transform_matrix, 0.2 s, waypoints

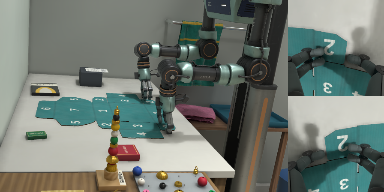R 327 -174 806, -13 24 -96, 6 97 24, 45, tips 0 -31 129, 12 30 131, -12 31 131. L 337 176 807, -14 -24 -96, -1 97 -24, 45, tips 0 31 129, 12 -30 130, -12 -30 130. Base. Camera 759 1385 1270, -25 -93 -27, -97 23 11
right matrix: -0.990 0.063 -0.126 0.327 0.031 0.969 0.245 -0.174 0.138 0.239 -0.961 0.806; gripper: 0.045; thumb: 0.000 -0.031 0.129; index: 0.012 0.030 0.131; middle: -0.012 0.031 0.131
left matrix: -0.991 -0.008 -0.137 0.337 0.025 0.972 -0.235 0.176 0.135 -0.236 -0.962 0.807; gripper: 0.045; thumb: 0.000 0.031 0.129; index: 0.012 -0.030 0.130; middle: -0.012 -0.030 0.130
base: 0.000 0.000 0.000

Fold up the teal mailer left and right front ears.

right matrix: -0.990 0.064 -0.127 0.326 0.031 0.968 0.248 -0.174 0.139 0.241 -0.961 0.805; gripper: 0.046; thumb: 0.000 -0.032 0.129; index: 0.012 0.031 0.131; middle: -0.012 0.031 0.130
left matrix: -0.990 -0.007 -0.139 0.338 0.027 0.970 -0.242 0.176 0.136 -0.243 -0.960 0.805; gripper: 0.046; thumb: 0.000 0.032 0.130; index: 0.012 -0.031 0.130; middle: -0.012 -0.031 0.130
